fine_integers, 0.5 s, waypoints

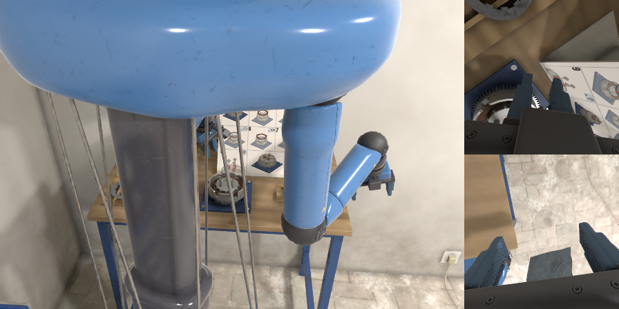R 476 -344 133, 35 -11 -93, 34 -91 23, 94. L 494 212 120, 29 -1 -96, 89 -37 27, 25. Base. Camera -590 -348 920, 76 33 -56, 41 -91 1
47558,-34364,13274,28682,5693,4811,9400,49415,21184,11991,24381,16526,3524,2509,0,0,0

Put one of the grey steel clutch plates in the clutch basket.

47584,-34376,13249,28679,5692,4803,9400,52805,32472,9430,18813,24247,1076,2509,6,2,0
